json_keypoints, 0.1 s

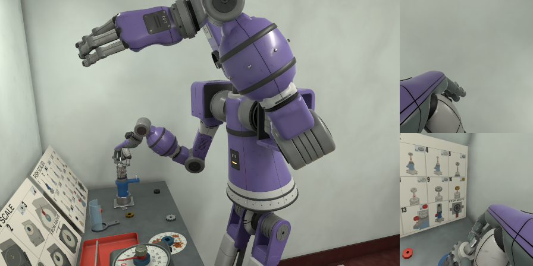R 349 -461 184, 16 9 -98, 45 -89 -1, 12, tips 17 27 107, 18 64 108, 6 44 66, -10 42 59. L 507 246 677, 32 -86 -40, -93 -36 3, 96, tips 15 12 123, 21 -106 124, 4 -106 125, -13 -107 122. Base. Camera 638 832 648, -46 -85 -24, -88 48 -1
{"right": {"points": [329.4, -472.3, 301.9, 341.9, -447.1, 184.1, 356.3, -475.9, 183.9], "thumb": [16.6, 27.0, 106.6], "index": [17.8, 64.2, 107.9], "middle": [6.4, 44.3, 66.5], "ring": [-9.9, 42.3, 58.5]}, "left": {"points": [468.6, 349.2, 724.4, 453.2, 225.1, 678.4, 561.2, 267.2, 674.7], "thumb": [15.1, 12.0, 123.1], "index": [21.1, -105.7, 124.2], "middle": [4.0, -106.2, 125.3], "ring": [-12.6, -106.9, 121.5]}, "base": [0.0, 0.0, 0.000]}

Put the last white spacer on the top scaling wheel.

{"right": {"points": [329.2, -472.3, 299.4, 342.7, -448.7, 181.7, 355.4, -474.3, 181.5], "thumb": [16.4, 28.4, 105.8], "index": [18.5, 59.7, 106.2], "middle": [6.4, 44.2, 66.2], "ring": [-9.9, 42.2, 57.9]}, "left": {"points": [468.8, 349.2, 724.4, 453.3, 225.1, 678.4, 561.4, 267.2, 674.7]}, "base": [0.1, 0.0, 0.000]}
